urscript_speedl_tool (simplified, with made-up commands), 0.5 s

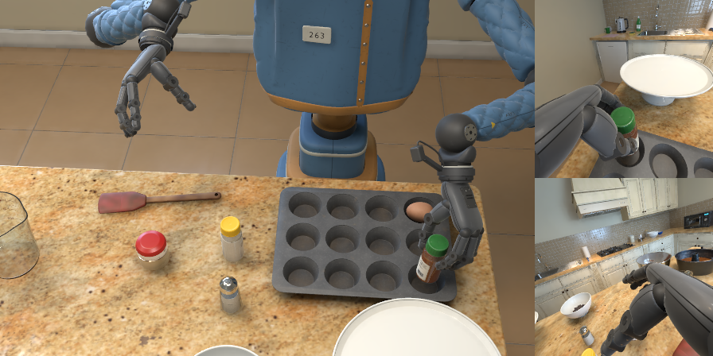R -221 828 893, 42 60 -68, -78 -15 -60, 96, tips 17 -13 122, 29 106 124, 6 107 125, -18 107 121. L 272 1005 699, -43 86 -28, -55 0 84, 35, tips 17 -21 123, 26 -71 124, 6 -73 125, -14 -66 121. Camera 2033, -2 75 66, 100 3 0

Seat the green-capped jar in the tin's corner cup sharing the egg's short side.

right: speedl(in_tool([0.000, 0.000, 0.000, 0.00, 0.00, 0.00]), a=5)
right: rq_move(0)
right: set_thumb([0.000, 0.000, 0.000])
right: set_index([0.000, 0.000, 0.000])
right: set_middle([0.000, 0.000, 0.000])
right: set_ring([0.000, 0.000, 0.000])
left: speedl(in_tool([-0.034, 0.003, 0.062, 0.03, -0.08, 0.02]), a=5)
left: rq_move(201)
left: set_thumb([0.000, 0.000, 0.000])
left: set_index([0.000, 0.000, 0.000])
left: set_middle([0.000, 0.000, 0.000])
left: set_ring([0.000, 0.000, 0.000])
